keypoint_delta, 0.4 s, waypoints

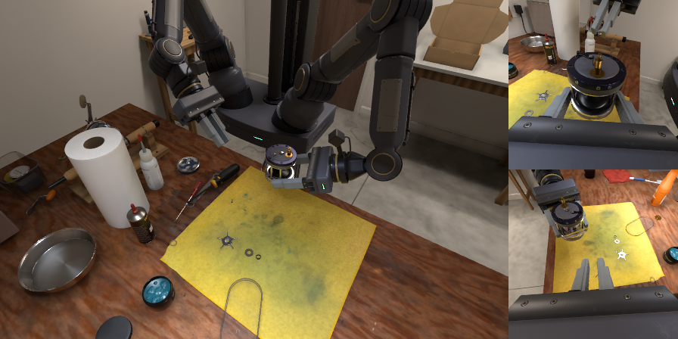R -77 405 530, 56 65 -51, -62 -8 -78, 13. L 63 468 484, -90 34 26, 27 0 96, 69. Base. Camera 594, 0 69 73, 100 0 0

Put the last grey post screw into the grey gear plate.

R518497471466545542465549542 L543500481498499491503499510 B500500500
